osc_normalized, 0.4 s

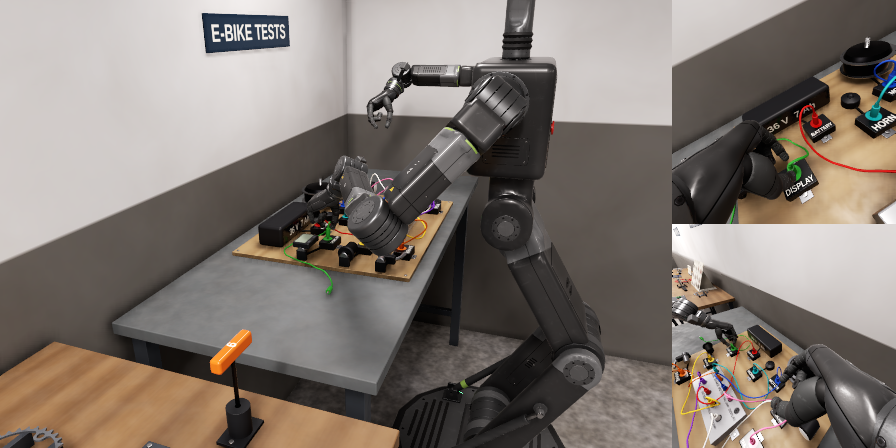R 429 -400 1113, -29 50 -82, 86 50 0, 12, tips 15 28 124, 15 66 125, 6 43 74, -10 40 66, -21 39 59. L 460 25 899, -1 -27 -96, -100 9 -1, 7, tips 15 -31 124, 15 -63 125, 6 -44 74, -10 -40 66, -21 -39 60. Base. Camera -79 1299 1421, 35 -87 -35, -93 -37 -2

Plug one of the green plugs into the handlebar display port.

[0.000, 0.000, 0.000, 0.000, 0.000, 0.000, 0.74, 0.000, 0.000, 0.000, 0.000, 0.000, 0.000, 0.000, 0.000, 0.000, 0.000, 0.000, 0.000, 0.000, 0.000, 0.000, -0.011, -0.018, -0.006, 0.000, 0.000, 0.000, 0.85, 0.000, 0.000, 0.000, 0.000, 0.000, 0.000, 0.000, 0.000, 0.000, 0.000, 0.000, 0.000, 0.000, 0.000, 0.000, 0.000, 0.000, 0.000]
